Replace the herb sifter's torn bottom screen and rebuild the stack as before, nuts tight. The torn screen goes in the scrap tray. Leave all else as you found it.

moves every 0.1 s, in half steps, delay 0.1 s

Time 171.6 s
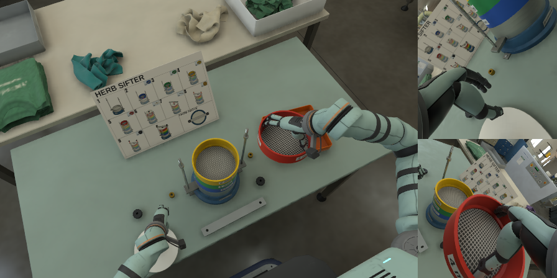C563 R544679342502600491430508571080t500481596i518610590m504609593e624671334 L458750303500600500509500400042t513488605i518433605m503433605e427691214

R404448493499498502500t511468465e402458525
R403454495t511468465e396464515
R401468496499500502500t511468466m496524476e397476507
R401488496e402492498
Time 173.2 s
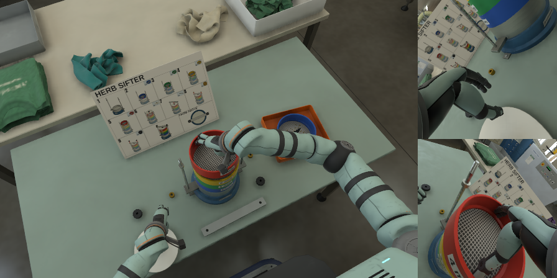C563 R500704341502599486429511570080t500482596i518610590m503608592e585685330 L458750303500600500509500400042t513488605i518433605m503433605e427691214

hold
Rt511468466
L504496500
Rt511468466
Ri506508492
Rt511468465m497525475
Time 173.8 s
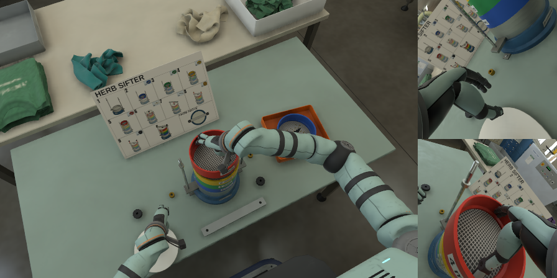C563 R500704341502599486429511570080t500482596i517610590m503609592e585685330 L458750303500600500509500400042t513488605i518433605m503433605e427691214

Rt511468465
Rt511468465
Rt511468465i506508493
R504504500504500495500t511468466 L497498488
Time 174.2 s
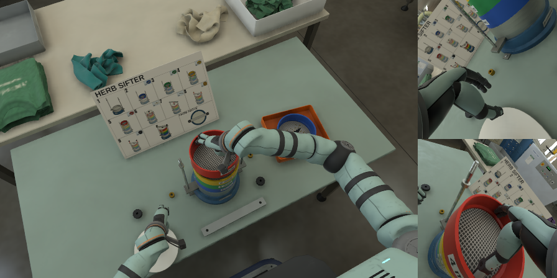C563 R500704341502599486429511570080t500482596i518610589m503609592e585685330 L458750303500600500509500400042t513488605i518433605m503433605e427691214

R504518500512498488500i506508494m497526475 L489500471
R503520499511496490500t511468466 L479502446
R501514498506498496500 L468504426
R498508499504500502500t511467465 L468510428
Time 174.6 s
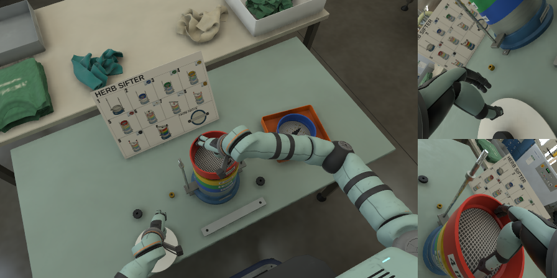C563 R500708342508599492429511570080t500482596i518610589m503609592e584686330 L455751296500600500509500400042t513488605i518433605m503433605e426688208

R497504501505500504500t511467465 L474520442
R502506501507500508500t511467465 L486528463
R505512498512500512500t511467465 L496530485
R505510498509500509500t511467465 L501522498
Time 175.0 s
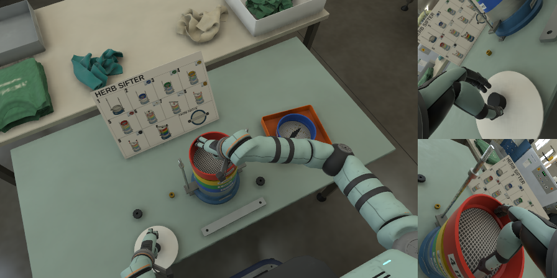C563 R499710342505600496429506570080t500482596i518610589m503610592e585688329 L449756284500600500509500400043t513488605i518433605m503433605e425683197

R504500497505500504500t511467465
R503498499t511467465
Rt511467465i505508494
Rt511470474i504505497m498519484
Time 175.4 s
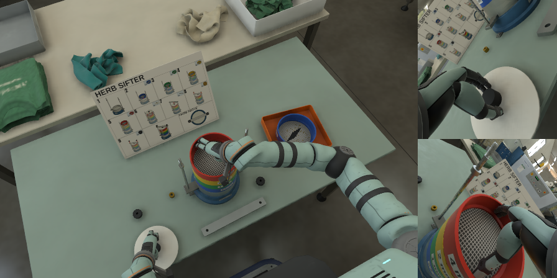C563 R500712342501600501429500570080t500482596i518610589m503610592e587691329 L449759283500600500509500400043t513488605i518433605m503433605e426685197

Rt512488496i501495505m499500502
R503498504t512498502i500488509m500490508
R502500505t509505505i499491505m500497501
R502502505t506525508i499480508m500491502
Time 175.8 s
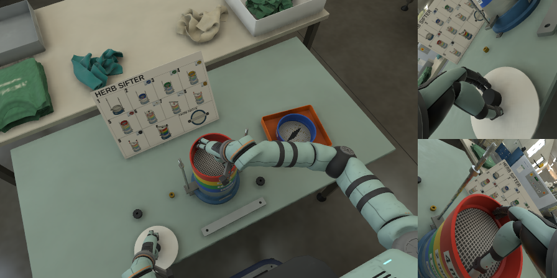C563 R500712343500600501428500570080t510480598i518602597m503603598e587691329 L449759284500600500509500400043t513488605i518433605m503433605e426685197

R502498505t505549506i499468507m500483502
R504496506t505550501i499468505m500483503
Rt505540495i499475502m500486503
Rt499462492i501521497m500508502
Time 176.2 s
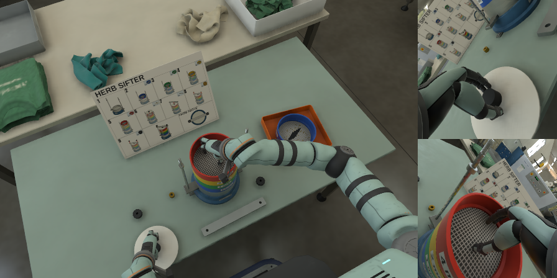C563 R500712344501600501429500570043t514524605i517571603m503587600e587690329 L449759284500600500509500400043t513488605i518433605m503433605e426685197

Rt497450494i501528497
Rt497451494m500511500
Rt500478492
Rt500494498
